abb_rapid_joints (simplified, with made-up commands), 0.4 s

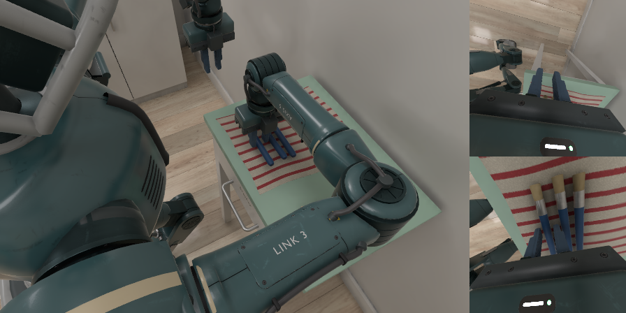R joints 88 4 -96 91 -93 84 0, 394 68 139, 0 0 -100, 100 -5 0, 24. L joints 105 69 -101 123 -84 90 -39, 375 285 216, 1 0 -100, 100 -3 1, 21. Torso joints 263. Base. Camera 148 -279 705, 25 49 -84, 88 -47 -1
T_ROB_R: MoveAbsJ [87.5,3.6,-95.7,90.9,-92.8,84.4,0.4], v10, fine, tool0;
T_ROB_R: g_MoveTo 23.9;
T_ROB_L: MoveAbsJ [105.3,69.1,-101.1,122.6,-84.5,89.6,-38.7], v10, fine, tool0;
T_ROB_L: g_MoveTo 20.5;
Set_torso [263.1];
Set_base [0.0,0.0,0.0];

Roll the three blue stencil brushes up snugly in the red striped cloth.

T_ROB_R: MoveAbsJ [90.4,12.4,-93.7,103.8,-90.7,86.6,0.9], v150, fine, tool0;
T_ROB_L: MoveAbsJ [102.4,61.7,-104.1,127.2,-87.9,84.1,-23.3], v200, fine, tool0;
Set_torso [263.9];
Set_base [-0.2,-0.3,0.0];
